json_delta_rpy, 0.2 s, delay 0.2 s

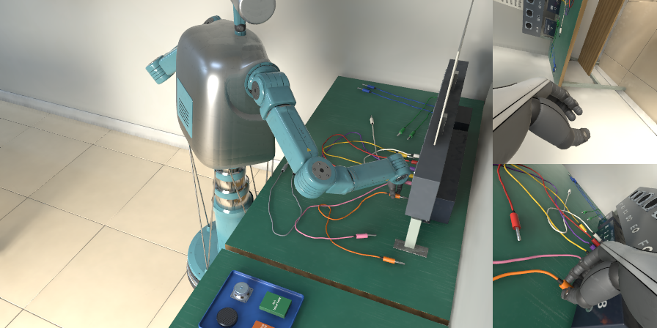R 435 -437 48, 7 -2 -100, 76 64 4, 8, tips 15 34 125, 22 56 126, 4 57 125. L 204 574 109, 37 38 -85, -73 68 -1, 25, tips 15 -27 124, 21 -66 125, 4 -67 125. Base. Camera -433 -1344 1114, 28 74 -62, 92 -38 -4

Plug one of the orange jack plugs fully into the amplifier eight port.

{"right": {"position": {"x": 1.1, "y": -1.0, "z": 0.0}, "grip": 0.00}, "left": {"grip": 0.25}}
